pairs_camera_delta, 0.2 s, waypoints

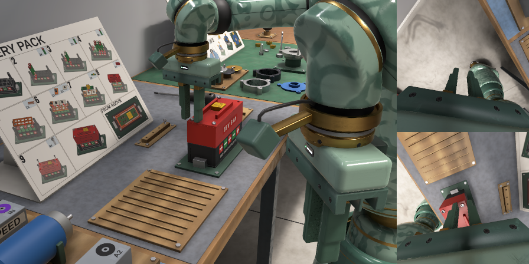R -13 -37 917, 1 90 43, -84 -23 50, 20. L 125 110 450, 0 90 43, -19 -42 89, 21. Base. Camera 467, 0 -91 -42

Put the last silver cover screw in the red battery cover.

R: position x=+0 y=-77 z=-25 rotation rx=-0.1 ry=-25.0 rz=-11.7 | L: position x=+0 y=+0 z=+0 rotation rx=+0.0 ry=+0.4 rz=+0.3 | base forward=+0 left=+0 turn_left=+0.0
